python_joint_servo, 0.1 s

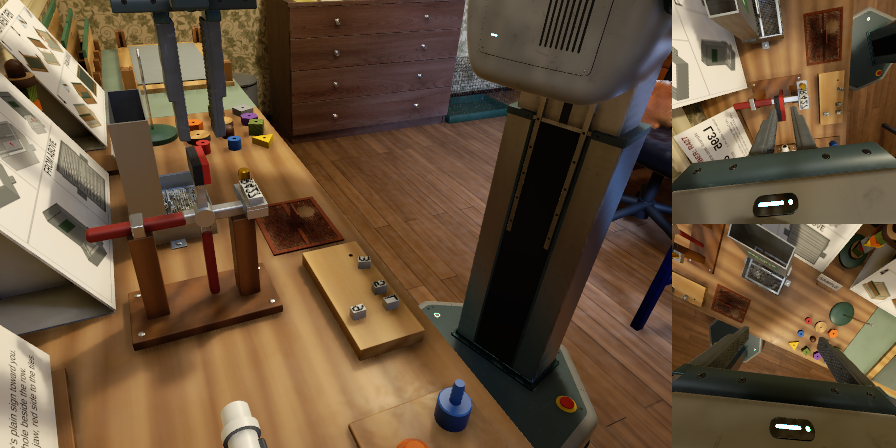R joints -11 121 18 118 -60 80 -147, 444 -444 347, 0 0 -100, 0 -100 0, 128. L joints 100 0 -91 73 -81 92 -35, 629 -105 257, 1 0 -100, -95 31 -1, 26. Torso joints 712. Base. Camera 843 357 452, -56 -62 -55, -75 66 3
right.servo_j([-0.185, 2.116, 0.310, 2.056, -1.053, 1.402, -2.564])
right.gripper.move(0.128)
left.servo_j([1.740, 0.005, -1.581, 1.274, -1.417, 1.610, -0.617])
left.gripper.move(0.026)
torso.move(0.712)
base.move(0.000, 0.000, 0.000)

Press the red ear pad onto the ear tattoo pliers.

left.servo_j([1.787, 0.069, -1.567, 1.454, -1.367, 1.616, -0.498])
